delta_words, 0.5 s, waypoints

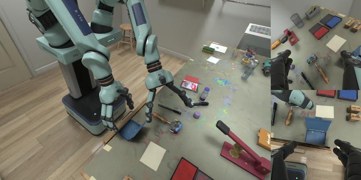R -39 522 388, 31 93 -20, -53 0 -85, 118, tips 0 -71 177, 15 69 178, -15 69 178. L 159 463 379, 37 76 -53, -93 25 -29, 152, tips 0 92 177, 15 -91 178, -15 -91 178. Camera 1371, 3 68 73, 100 -4 0

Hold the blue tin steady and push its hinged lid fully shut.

R right 17 down 48 near 7 tipaway 0 open 1t500500500i500500500m500500500 L right 5 down 22 near 10t500500500i500500500m500500500
